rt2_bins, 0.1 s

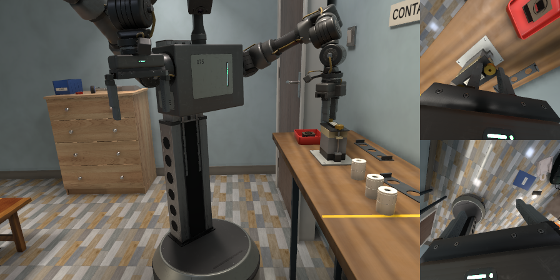R 448 -472 1064, 0 0 -100, 0 -100 0, 110. L 541 180 954, 0 0 -100, 7 100 0, 32. Base. Camera 1037 -747 1160, -76 60 -27, 63 78 -5

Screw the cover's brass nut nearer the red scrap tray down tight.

0 128 128 128 128 128 128 0 128 128 128 128 128 128 180 128 128 128
